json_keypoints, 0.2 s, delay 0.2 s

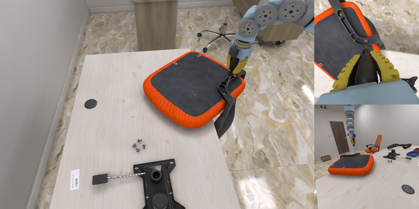R 794 -64 254, 0 -1 -100, -79 62 0, 17. Base. Camera 839 695 854, 26 -57 -78, -92 -39 -2
{"arm": {"points": [794.5, -63.1, 374.2, 809.0, -75.5, 254.3, 779.7, -52.5, 254.2]}, "base": [0.0, 0.0, 0.000]}

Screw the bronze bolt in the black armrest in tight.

{"arm": {"points": [792.7, -60.8, 373.9, 804.6, -59.0, 253.9, 780.8, -63.6, 253.9]}}
